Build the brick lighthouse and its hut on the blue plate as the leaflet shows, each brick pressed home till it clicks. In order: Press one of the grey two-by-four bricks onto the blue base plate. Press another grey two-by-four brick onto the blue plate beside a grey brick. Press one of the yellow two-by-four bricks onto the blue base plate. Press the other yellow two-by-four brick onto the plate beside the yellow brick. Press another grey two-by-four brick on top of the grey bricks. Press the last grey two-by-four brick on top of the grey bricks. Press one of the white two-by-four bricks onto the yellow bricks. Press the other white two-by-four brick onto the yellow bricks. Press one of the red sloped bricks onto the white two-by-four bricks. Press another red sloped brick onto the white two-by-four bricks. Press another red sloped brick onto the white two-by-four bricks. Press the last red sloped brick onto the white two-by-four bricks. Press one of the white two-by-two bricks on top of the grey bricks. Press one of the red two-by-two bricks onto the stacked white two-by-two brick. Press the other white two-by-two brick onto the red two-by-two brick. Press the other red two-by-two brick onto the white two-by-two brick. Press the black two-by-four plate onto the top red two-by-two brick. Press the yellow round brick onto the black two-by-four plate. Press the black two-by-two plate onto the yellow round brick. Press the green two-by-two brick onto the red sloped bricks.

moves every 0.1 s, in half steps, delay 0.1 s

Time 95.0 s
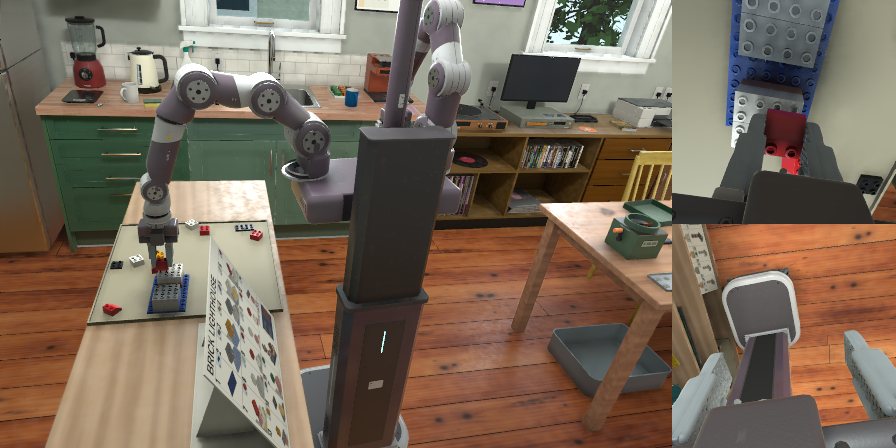C529 R556642638500600500596500528094e572532596 L394696519500600500402500481030e421574529

L503516501
L503510501500500500500
L501504502
hold
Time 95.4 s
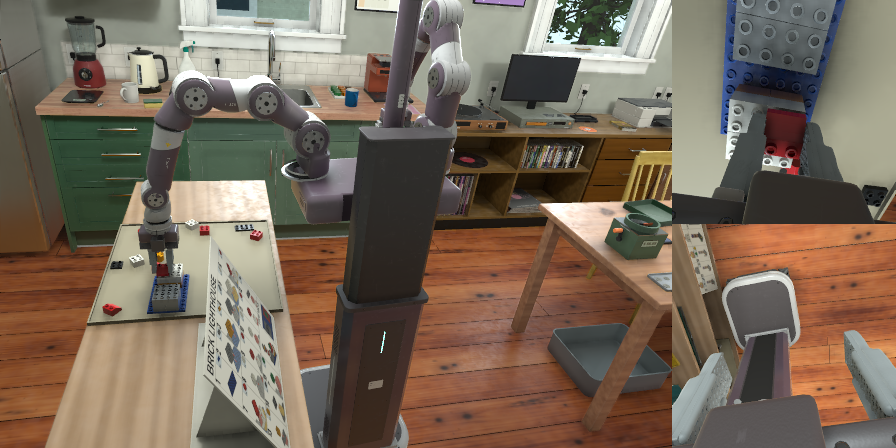C529 R556642638500600500596500528094e572532596 L394700519500600500402500480030e420578529

L500500500
L502500499
L502506499
L503512501
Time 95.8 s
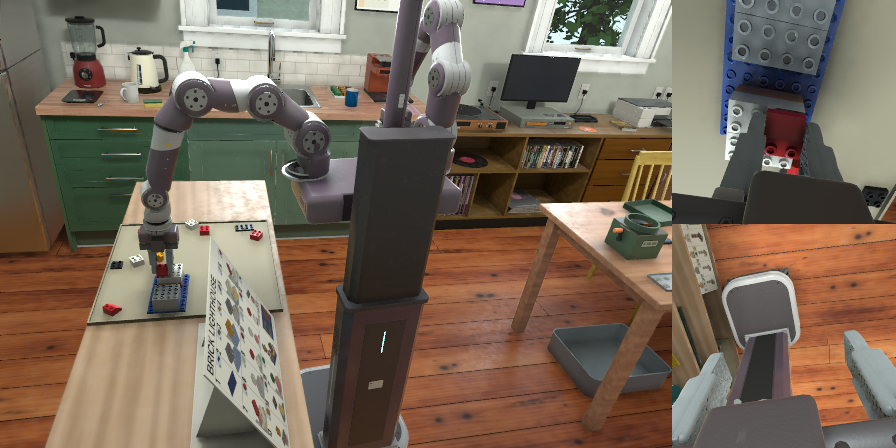C529 R556642638500600500596500528094e572532596 L394700518500600500402500480030e420578529

L503516501
L503520501
L503520501
L503522501
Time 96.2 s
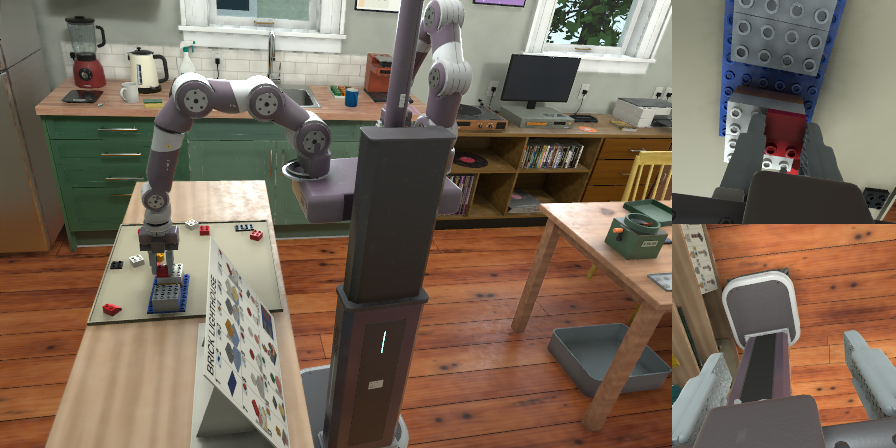C529 R557642638500600500596500528094e572532596 L394701519500600500402500480030e420579529

L503524501
hold
hold
L503510501
L503500501500500500514
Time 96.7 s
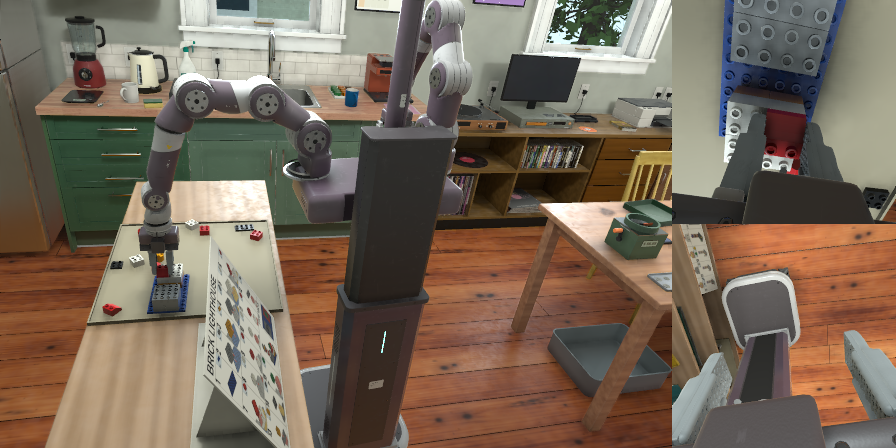C529 R557642638500600500596500528094e572532596 L394701519499600500402499480030e420579529

L503498501
hold
hold
L503492501
